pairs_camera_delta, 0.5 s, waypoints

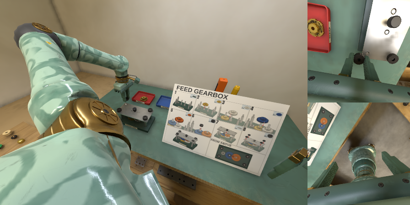R 295 188 204, 0 78 63, 47 55 -69, 110. L -169 -26 690, 0 78 63, -44 56 -70, 25. Base. Head 62 39. Camera 524, 0 -78 -63

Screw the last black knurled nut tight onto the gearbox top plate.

R: position x=+0 y=+0 z=+0 | L: position x=-4 y=+10 z=-23 rotation rx=+0.1 ry=-37.7 rz=-30.4 grip=-24 | base forward=+0 left=+0 turn_left=+0.0
